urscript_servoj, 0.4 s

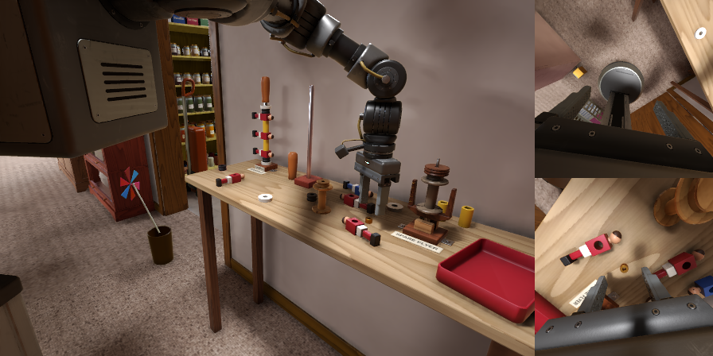R joints 93 7 123 99 57 -2 53, 421 -525 790, 0 0 -100, 92 38 0, 61. L joints 137 3 -106 133 -47 26 -137, 315 38 1068, 0 0 -100, 0 -100 0, 110. Torso joints 715. Camera -251 -378 1081, 93 15 -33, 16 -99 -1
servoj([1.6261, 0.1176, 2.1381, 1.7215, 0.9997, -0.0277, 0.9337]) # right
rq_move(115) # right
servoj([2.3980, 0.0581, -1.8557, 2.3164, -0.8275, 0.4542, -2.3992]) # left
rq_move(0) # left
set_torso([0.715])

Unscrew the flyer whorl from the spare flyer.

servoj([1.8724, 0.1201, 2.0755, 1.8563, 0.9760, 0.1391, 1.5317]) # right
